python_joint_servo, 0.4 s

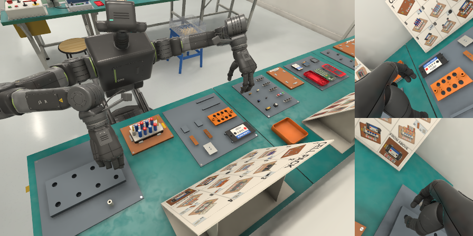R joints 135 47 -92 100 79 -80 54, 624 -206 88, 1 -1 -100, 100 0 1, 10, tips 15 29 124, 15 64 126, 6 44 75, -10 40 65, -21 39 59. L joints 138 66 -81 103 86 -91 36, 553 338 148, 0 0 -100, -100 0 0, 73, tips 15 -3 124, 24 -91 125, 6 -91 125, -10 -41 66, -21 -39 60. Torso joints 73. Base. Camera 960 -217 639, -55 37 -75, 50 86 5
right.servo_j([2.357, 0.818, -1.604, 1.738, 1.372, -1.403, 0.935])
right.gripper.move(0.010)
right.move_thumb(0.015, 0.029, 0.124)
right.move_index(0.015, 0.064, 0.126)
right.move_middle(0.006, 0.044, 0.075)
right.move_ring(-0.010, 0.040, 0.065)
right.move_little(-0.021, 0.039, 0.059)
left.servo_j([2.411, 1.158, -1.407, 1.797, 1.501, -1.586, 0.632])
left.gripper.move(0.073)
left.move_thumb(0.015, -0.003, 0.124)
left.move_index(0.024, -0.091, 0.125)
left.move_middle(0.006, -0.091, 0.125)
left.move_ring(-0.010, -0.041, 0.066)
left.move_little(-0.021, -0.039, 0.060)
torso.move(0.073)
base.move(0.000, 0.000, 0.000)

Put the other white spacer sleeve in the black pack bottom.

right.servo_j([2.267, 0.804, -1.604, 1.472, 1.363, -1.284, 0.700])
right.move_index(0.016, 0.065, 0.125)
right.move_middle(0.006, 0.043, 0.074)
left.servo_j([2.415, 1.158, -1.405, 1.796, 1.503, -1.590, 0.632])
left.gripper.move(0.074)
left.move_thumb(0.015, -0.002, 0.124)
left.move_ring(-0.010, -0.041, 0.065)
torso.move(0.072)
